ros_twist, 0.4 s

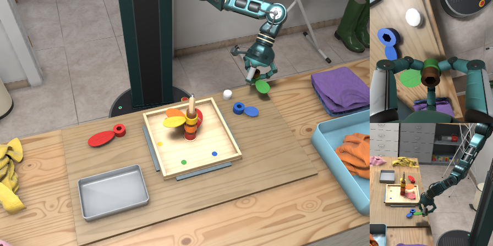R 431 341 81, 0 0 -100, -74 68 0, 32, tips 0 -25 136, 20 12 136, -21 12 135. Camera 1278 -95 966, -61 13 -78, 18 98 3

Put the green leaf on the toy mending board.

twist: {linear: {x: 0.001, y: 0.001, z: -0.081}, angular: {x: 0.00, y: 0.00, z: 0.00}}
gripper: {position: 0.017}
thumb: {thumb_x: 0.000, thumb_y: 0.000, thumb_z: 0.000}
index: {index_x: 0.000, index_y: 0.000, index_z: 0.002}
middle: {middle_x: 0.000, middle_y: 0.000, middle_z: 0.000}
